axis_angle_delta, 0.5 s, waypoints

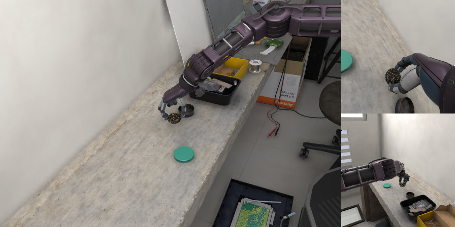R 659 -354 661, 1 0 -100, 94 -34 1, 42, tips 12 12 105, 20 67 105, 5 66 105, -8 34 49, -18 34 44. Camera 843 416 1253, -18 -79 -59, -96 28 -9

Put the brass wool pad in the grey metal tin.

position: -6.3 -7.1 -0.7; rotation: 0.68 0.72 0.13 0.3; gripper: 2.8; thumb: 0.2 1.3 -0.2; index: -0.1 -0.7 -0.1; middle: 0.0 -0.6 -0.1; ring: 0.0 0.1 -0.1; little: 0.0 0.1 -0.1
